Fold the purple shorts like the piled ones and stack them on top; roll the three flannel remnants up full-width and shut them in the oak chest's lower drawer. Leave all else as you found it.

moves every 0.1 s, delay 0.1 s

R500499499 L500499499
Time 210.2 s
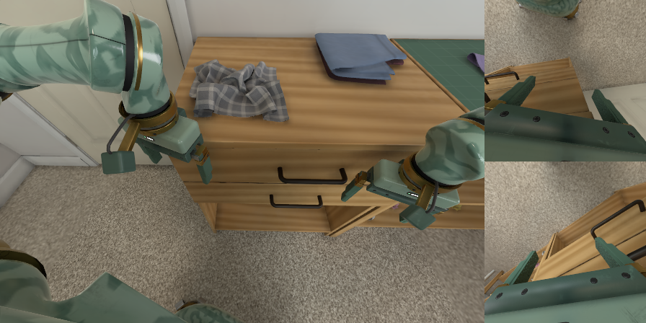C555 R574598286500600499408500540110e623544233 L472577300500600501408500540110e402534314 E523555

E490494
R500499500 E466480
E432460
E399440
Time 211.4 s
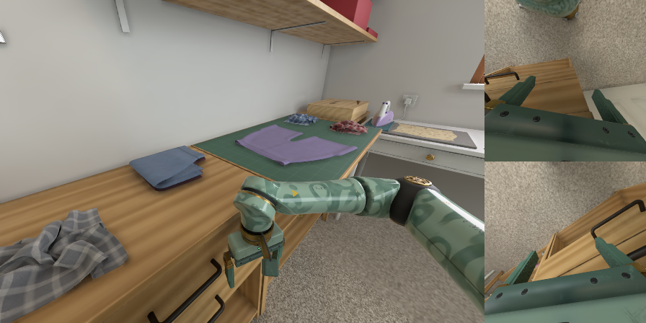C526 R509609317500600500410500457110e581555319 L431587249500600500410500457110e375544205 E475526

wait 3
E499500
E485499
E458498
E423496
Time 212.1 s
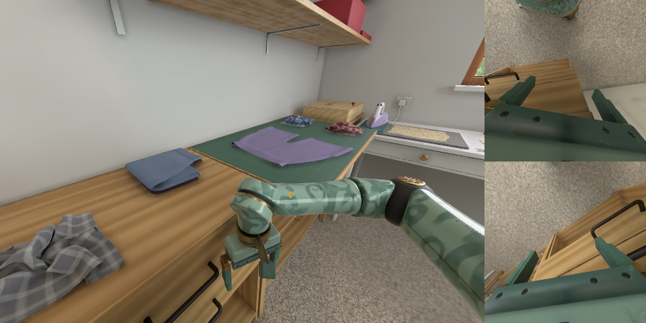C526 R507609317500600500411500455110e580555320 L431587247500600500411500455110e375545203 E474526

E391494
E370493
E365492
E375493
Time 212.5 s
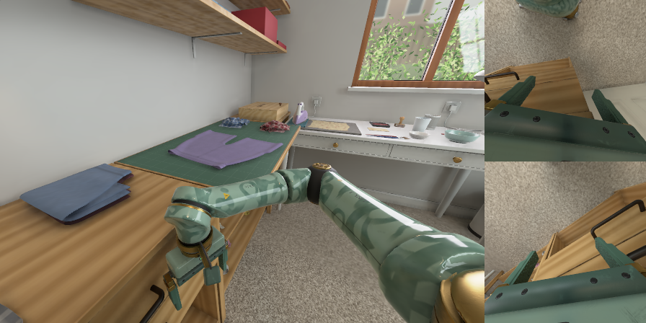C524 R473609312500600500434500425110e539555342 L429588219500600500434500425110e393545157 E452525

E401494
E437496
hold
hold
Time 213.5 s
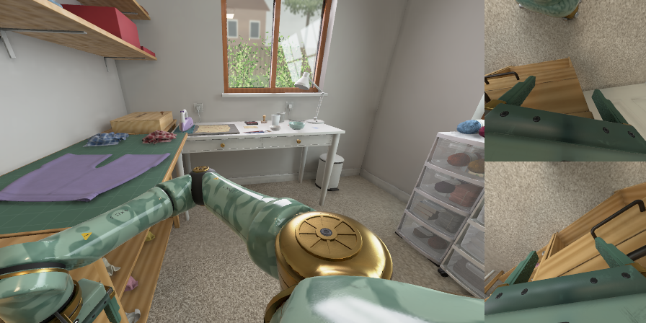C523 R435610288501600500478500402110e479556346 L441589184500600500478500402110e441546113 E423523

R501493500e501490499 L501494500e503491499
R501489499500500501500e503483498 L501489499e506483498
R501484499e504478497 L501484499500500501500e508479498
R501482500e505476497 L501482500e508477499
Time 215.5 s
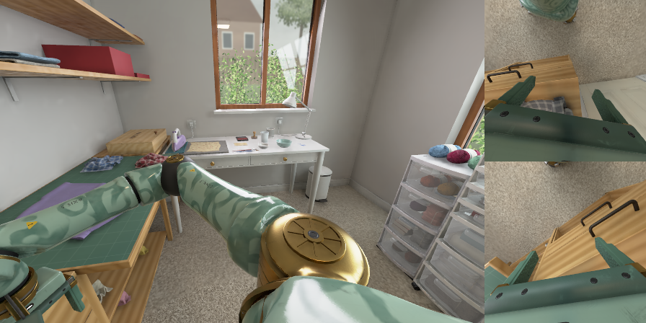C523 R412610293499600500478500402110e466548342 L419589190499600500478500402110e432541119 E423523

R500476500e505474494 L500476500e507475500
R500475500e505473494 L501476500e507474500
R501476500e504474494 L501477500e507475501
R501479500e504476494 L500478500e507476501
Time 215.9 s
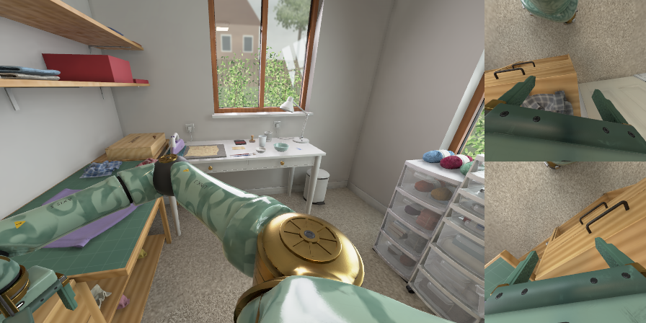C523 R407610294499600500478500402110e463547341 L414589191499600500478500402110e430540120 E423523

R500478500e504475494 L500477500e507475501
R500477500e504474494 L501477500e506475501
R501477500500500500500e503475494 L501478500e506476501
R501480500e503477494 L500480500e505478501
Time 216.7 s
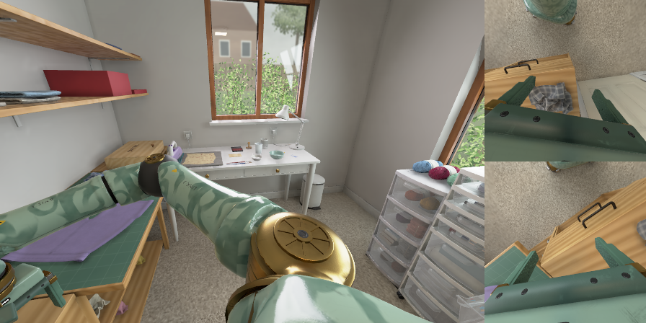C523 R399611296500600500478500402110e458546338 L405590193499600500478499402110e426538123 E423523

R500479500e502475494 L500479500e505476501
R500481500e502478494 L500481500500500499500e504478501
R500485500e502480494 L500485500e504480501
R500489500500500499500e501484495 L500489500e504484502
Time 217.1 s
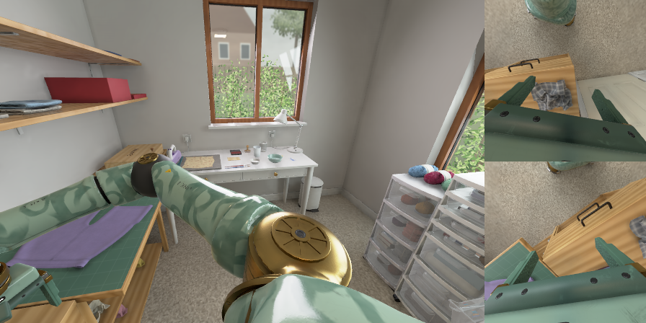C523 R396613297500600500478500402110e456545336 L402591194500600500478500402110e425538125 E423523

R501494500e500490497 L500493500e503490501
Le501497499
hold
hold
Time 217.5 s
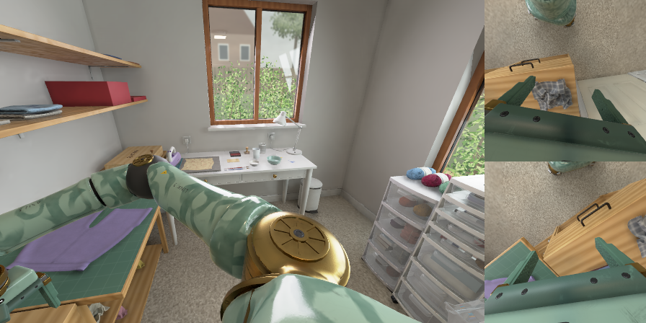C523 R394614297501600500478501402110e455544335 L400593194500600500478500402110e424537125 E423523

hold
E507503
E528510
E560520
E595530
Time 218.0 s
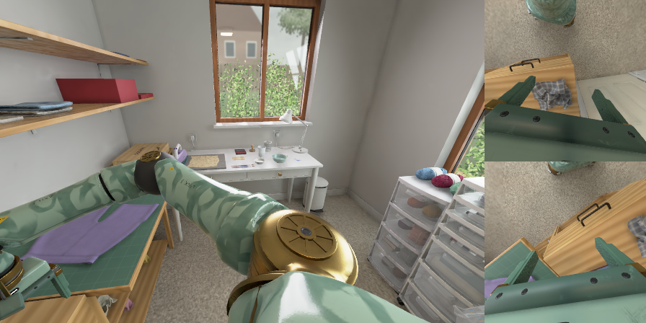C524 R399614303501600500473500404110e461543337 L399592200500600500473500404110e419536130 E426524

E624539
E642545
E648547
E639545
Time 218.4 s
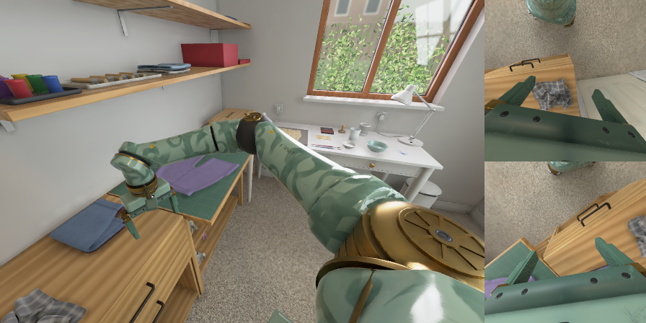C533 R448610345501600500429500429110e519540344 L398589254500600500429500429110e382533184 E455533

E619538
E587528
E551516
hold
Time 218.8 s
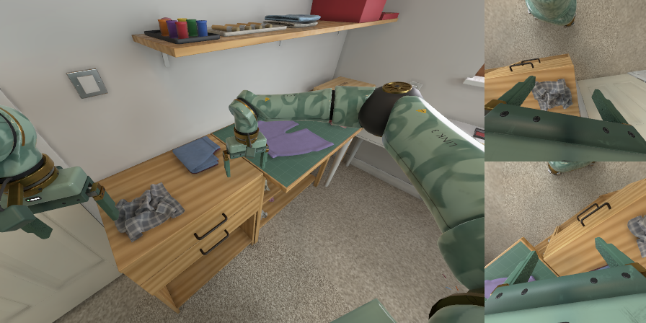C542 R509607358501600500405500470110e572536324 L423585301500600500405500470110e375529246 E483542

hold
hold
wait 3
R500500500 L500501499
R500506500e500504501 L500506499e500502500
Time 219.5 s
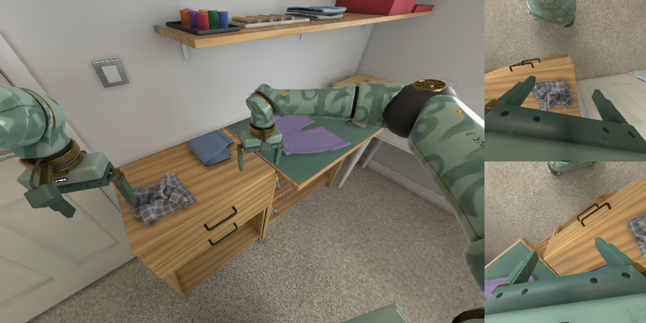C543 R516606357501600500403500475110e577536320 L426585305500600500403500475110e376529253 E486543

R500515500e500510503 L500514500e499508502
R500523500e501516505 L500522501e498516503
R500528500e501521506 L500527501e497522504
R500526500e502522506 L500526500e497522503
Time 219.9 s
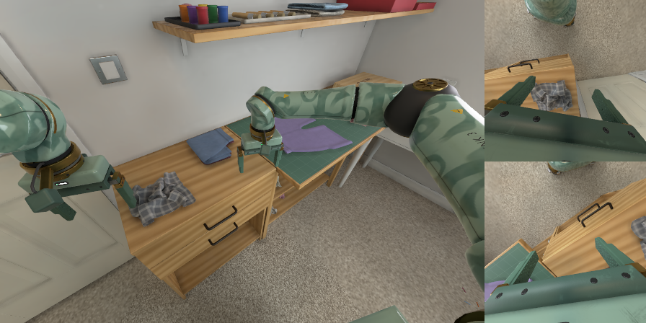C543 R516608356501600499403501475110e577535320 L427586304500600500403500475110e376528252 E486543

R500523499e502521506 L500523499e497521503
R500520499e503519505 L500521499e497520503
R500518499e503517505 L500519499e497518503
R500513500e504514505 L500514499e497516502
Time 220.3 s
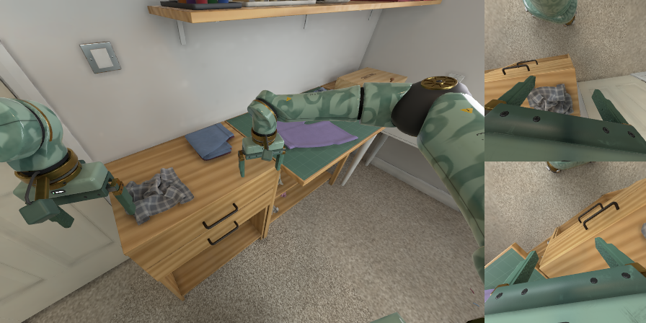C543 R517608352501600500403501475110e579534319 L428587300500600500403500475110e376527250 E486543

R500505499 L501505498
hold
R501497499
hold
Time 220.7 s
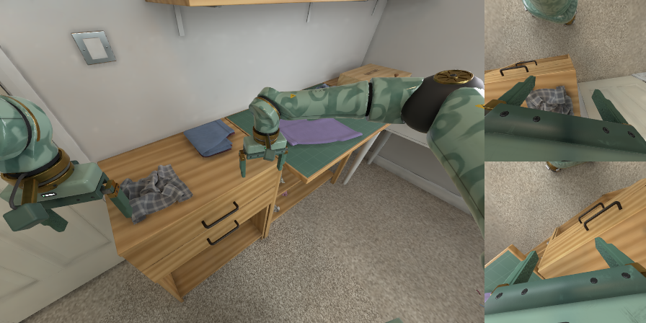C543 R518605349501600500403500475110e580532317 L429584297500600500403500475110e376525248 E486543

hold
hold
B501498501
B502493502
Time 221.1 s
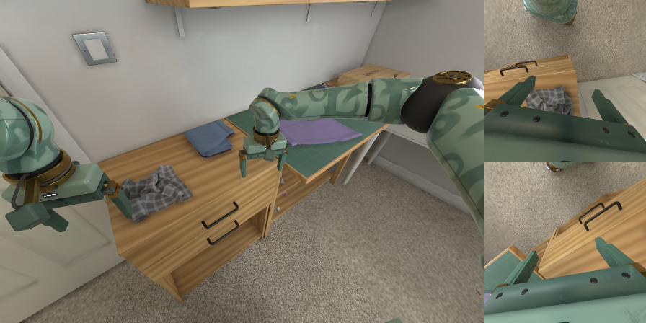C543 R518606350501600500403500475110e580532318 L428584297500600500403500475110e376525248 E486543

B504487503
B506482504
B508478506
B510473507
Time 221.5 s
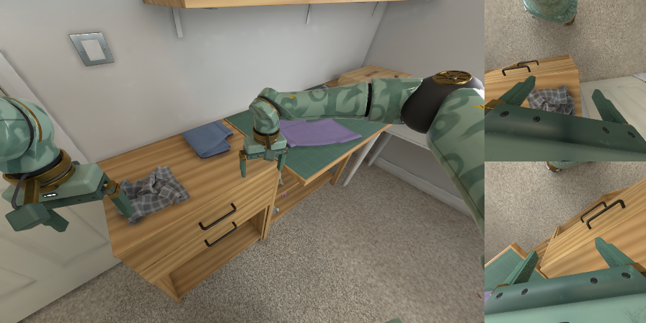C543 R518606350501600500403501475110e580532318 L428584298500600500403500475110e376525248 E486543

B511468508
B513463510
R501500500 B515459511
B516455512
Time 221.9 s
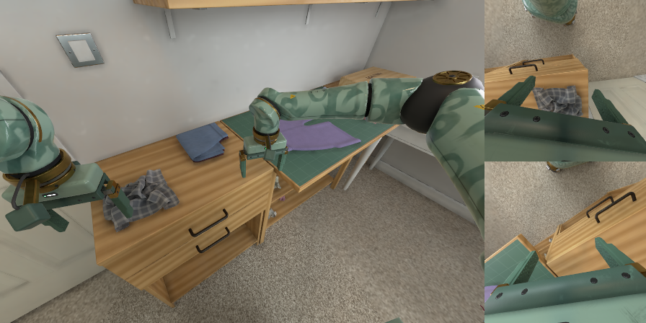C543 R518606350501600500403501475110e580532318 L429584298500600500403500475110e376525248 E486543

B517451513
B519447514
B520444514
B521440515
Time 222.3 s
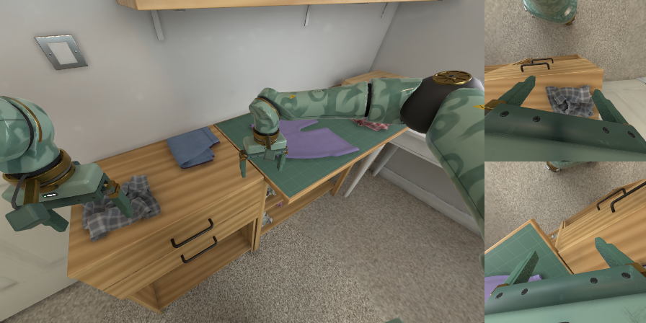C543 R518606350501600500403501475110e580532318 L428584298500600500403500475110e376525248 E486543

B522438516
B524435517
B525433518
B525431518
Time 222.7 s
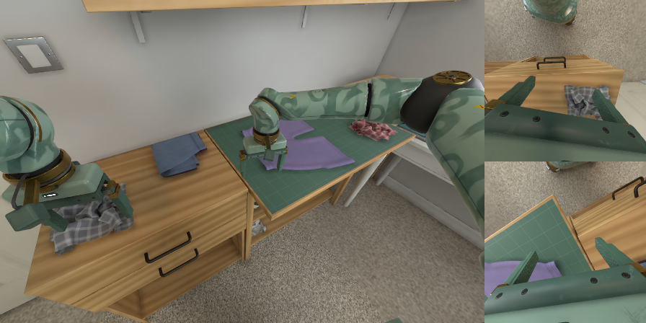C543 R518606350501600500403501475110e580532318 L428584298500600500403500475110e375525248 E486543

B525430518
B526428519
B527427519
L500500501 B526428519
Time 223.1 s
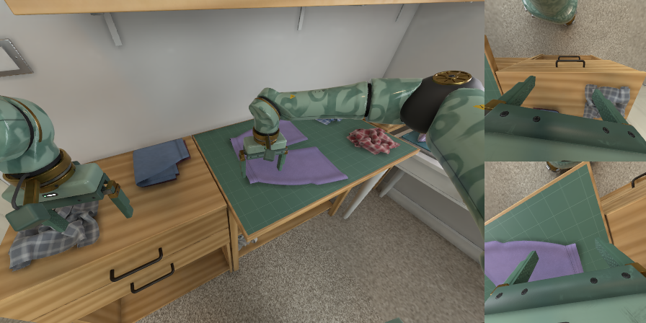C543 R518606350501600500403501475110e580532318 L429584298500600500403500475110e376525248 E486543

B526427519
B526427519
B526428519
B526429518
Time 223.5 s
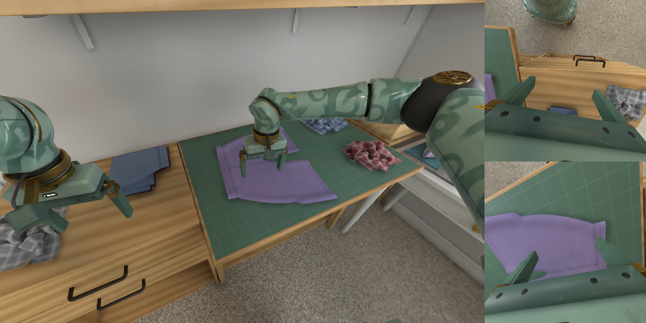C543 R518606350501600500403501475110e580532318 L428584298500600500403500475110e376525248 E486543

B526430518
B524433518
B523435517
B523437517
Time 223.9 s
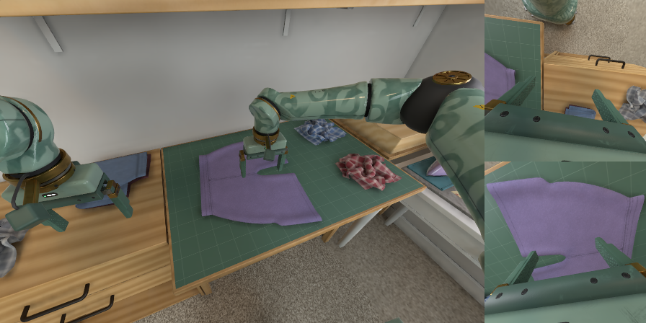C543 R518606350501600499403500475110e580532317 L428584297499600500403500475110e375525248 E486543

B522440516
B521442515
B519446513
B518449513
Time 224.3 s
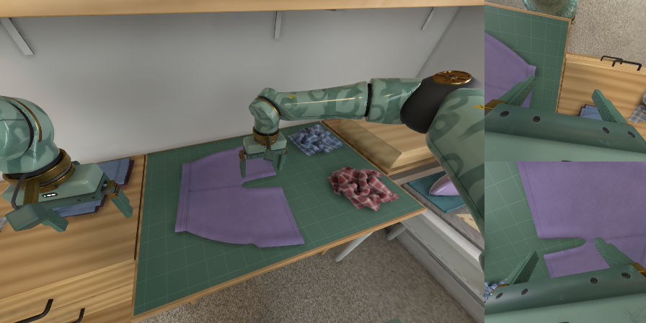C543 R518606350501600499403500475110e580532317 L428585297499600500403500475110e375525248 E486543

B516454512
B515458511
B513462510
B512466509
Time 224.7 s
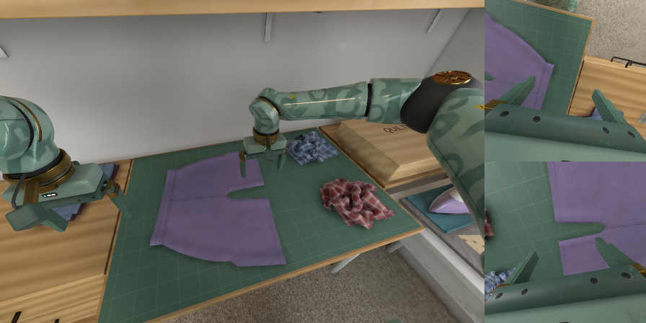C543 R518606350501600499403500475110e580532318 L428584298499600500403500475110e375525248 E486543

B510471508
B508476506
B506481505
B505487503
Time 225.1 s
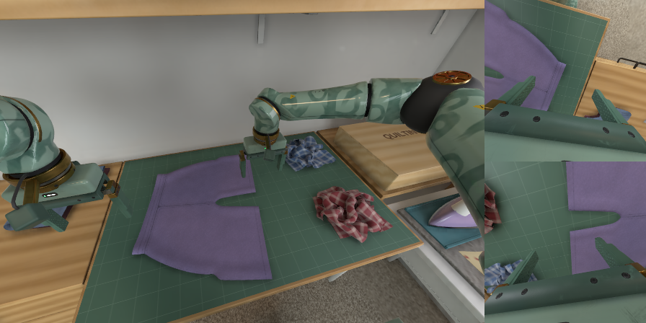C543 R518606350501600499403500475110e580532317 L428585297499600500403500475110e375525248 E486543

B503492502
hold
hold
hold
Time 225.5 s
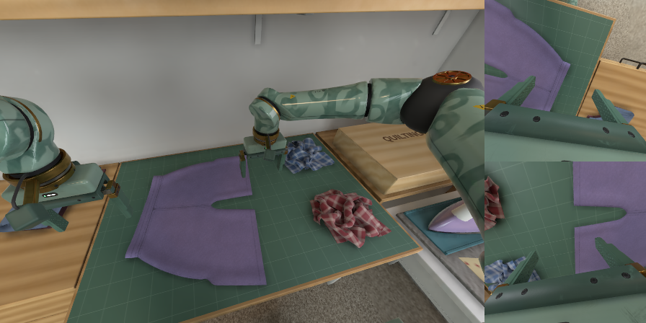C543 R518606350501600499403500475110e580532317 L428585297499600500403500475110e375525248 E486543

E507503
E527511
E549520
E559524
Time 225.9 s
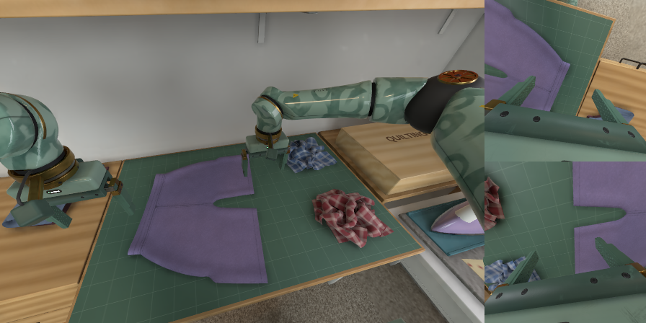C543 R521606349501600499402500478110e583532315 L430584300500600500402500478110e376525252 E487544

E548519
hold
hold
hold
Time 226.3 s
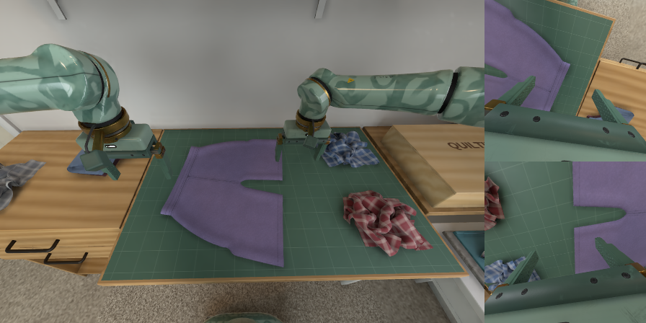C548 R545604344500600499400500499110e599530298 L446583314500600500400500499110e383524278 E499548

hold
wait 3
E500513
E500537
E500561
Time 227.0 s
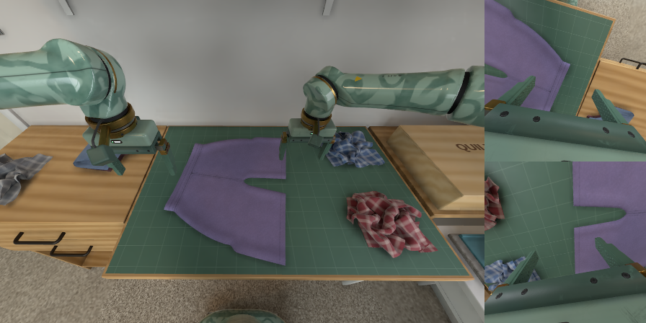C549 R547604343500600499400500500110e600530297 L447582315500600500400500500110e384523280 E500549

E500568
E500553
hold
hold
